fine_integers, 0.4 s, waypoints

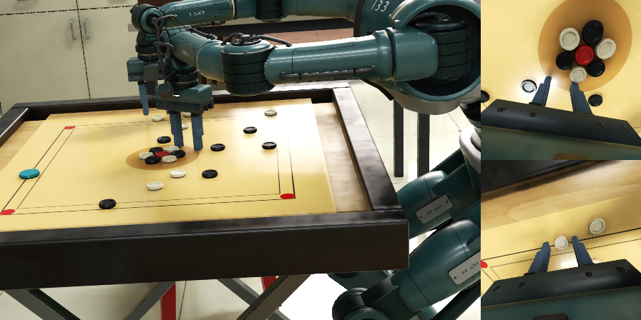R 590 -269 26, 0 1 -100, -100 1 0, 42. L 501 -42 14, 0 0 -100, 86 -50 0, 37. Base. Camera 330 1510 527, 4 -94 -34, -100 -2 -7
58967,-26910,2649,-22105,22224,4,4214,50062,-4229,1430,27215,15662,5,3715,0,0,0

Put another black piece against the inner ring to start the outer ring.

58963,-26926,2648,-22096,22226,7,4214,48740,-4192,3344,27642,14913,-7,4038,-5,-1,-1
